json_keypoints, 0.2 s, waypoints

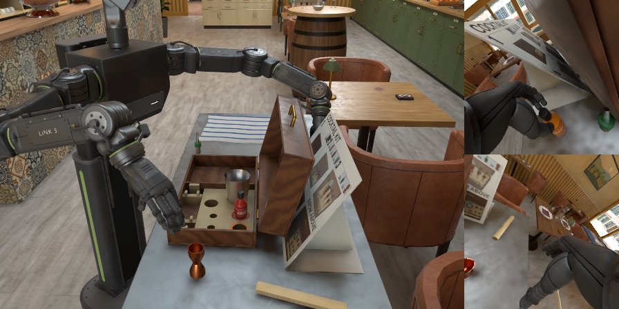R 574 -394 256, 0 0 -100, 100 0 0, 81, tips 13 -10 103, 18 89 104, 3 90 105, -11 90 102, -24 88 86. L 586 320 100, -15 -15 -98, -69 72 0, 32, tips 12 -17 104, 20 -61 105, 5 -61 105, -8 -34 55, -17 -33 50. Base. Camera 1035 -824 694, -50 74 -45, 83 56 -1
{"right": {"points": [574.4, -393.9, 375.9, 523.9, -393.9, 256.0, 624.5, -393.9, 255.8], "thumb": [12.5, -10.3, 103.3], "index": [17.8, 89.0, 104.3], "middle": [3.3, 89.6, 105.3], "ring": [-10.6, 89.9, 102.2], "little": [-23.7, 87.8, 85.8]}, "left": {"points": [603.7, 338.0, 217.5, 567.9, 339.1, 100.1, 603.7, 301.9, 100.2], "thumb": [12.5, -17.1, 104.3], "index": [19.9, -61.4, 105.5], "middle": [5.4, -61.4, 105.0], "ring": [-8.1, -33.9, 55.3], "little": [-17.3, -32.9, 50.0]}, "base": [0.0, 0.0, 0.000]}

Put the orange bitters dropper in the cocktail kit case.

{"right": {"points": [574.5, -393.8, 375.9, 524.0, -393.9, 256.0, 624.6, -393.9, 255.8]}, "left": {"points": [603.7, 338.0, 217.5, 569.8, 337.1, 100.1, 601.7, 304.0, 100.2], "thumb": [12.5, -20.6, 104.3], "index": [19.9, -56.9, 105.5], "middle": [5.4, -57.8, 105.0], "ring": [-8.1, -33.8, 54.9], "little": [-17.7, -32.8, 49.6]}}
